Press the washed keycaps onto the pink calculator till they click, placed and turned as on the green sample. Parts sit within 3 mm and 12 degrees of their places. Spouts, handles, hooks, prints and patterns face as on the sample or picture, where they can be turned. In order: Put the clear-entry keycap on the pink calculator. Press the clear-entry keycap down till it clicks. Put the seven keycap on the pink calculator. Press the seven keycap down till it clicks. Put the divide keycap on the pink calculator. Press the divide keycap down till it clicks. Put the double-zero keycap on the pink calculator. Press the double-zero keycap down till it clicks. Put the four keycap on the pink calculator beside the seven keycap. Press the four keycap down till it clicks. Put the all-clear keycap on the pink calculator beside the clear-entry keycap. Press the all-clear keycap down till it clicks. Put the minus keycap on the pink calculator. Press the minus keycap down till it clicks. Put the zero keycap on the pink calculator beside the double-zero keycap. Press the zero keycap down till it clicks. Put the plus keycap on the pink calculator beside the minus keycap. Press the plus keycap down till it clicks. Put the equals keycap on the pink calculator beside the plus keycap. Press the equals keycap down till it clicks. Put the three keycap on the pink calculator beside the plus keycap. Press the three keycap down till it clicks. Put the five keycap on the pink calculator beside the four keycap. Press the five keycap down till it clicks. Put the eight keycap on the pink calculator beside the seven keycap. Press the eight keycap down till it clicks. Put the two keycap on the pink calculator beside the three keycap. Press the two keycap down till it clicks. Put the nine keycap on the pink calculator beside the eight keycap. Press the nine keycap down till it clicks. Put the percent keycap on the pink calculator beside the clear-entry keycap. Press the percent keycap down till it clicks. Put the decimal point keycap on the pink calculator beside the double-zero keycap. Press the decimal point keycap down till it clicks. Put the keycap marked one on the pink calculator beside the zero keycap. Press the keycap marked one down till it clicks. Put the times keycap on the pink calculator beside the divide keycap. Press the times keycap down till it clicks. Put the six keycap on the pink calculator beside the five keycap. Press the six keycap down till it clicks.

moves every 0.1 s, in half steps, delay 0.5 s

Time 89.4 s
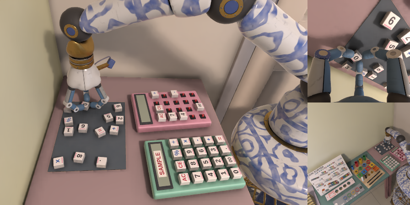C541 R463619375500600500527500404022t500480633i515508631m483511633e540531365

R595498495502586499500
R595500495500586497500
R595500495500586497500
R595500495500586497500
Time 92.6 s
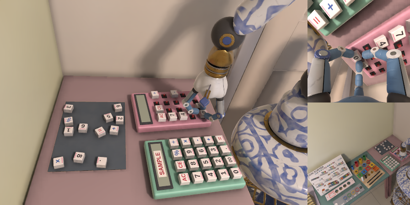C541 R548615371500600500439500579022t500480633i515508631m483511633e597489357

Rt500498500i501501500m499501500
Ri502501500m498501500
Ri503502501
hold
R500494500i502501501m500499499
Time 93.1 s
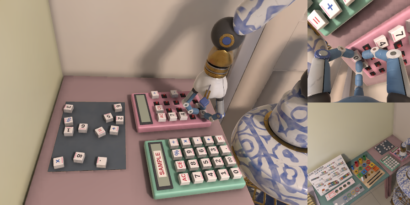C541 R548615371500600500439500579022t500480633i515508631m483511633e597489357

R501490502t500504499i498499500m503497499
R508492501t500506499i496498500m505497499
R514498502
R511500502t500504500i496498500m504498500
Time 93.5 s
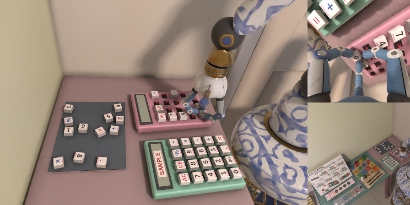C541 R548615371500600500439500579025t500478633i516509631m481512633e597489357

Rt500503500i496498500m504497500
Rt500503500m504497500
Rt500500499i499499499m502499499
Rt500503498i496497497m504498497
